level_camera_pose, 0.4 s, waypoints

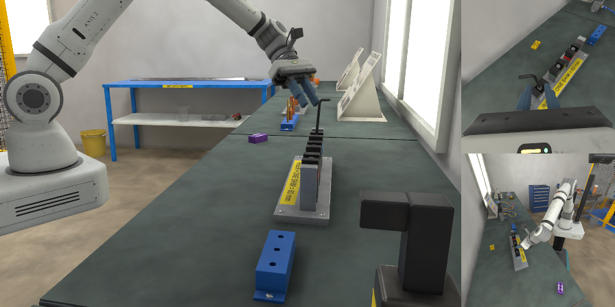R 190 145 979, 35 70 -62, -87 0 -49, 26. Base. Camera 323, -1 27 96, 100 2 0
R547536495535570438413500451026 B500500500

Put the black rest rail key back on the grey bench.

R549541491538570440415500447026
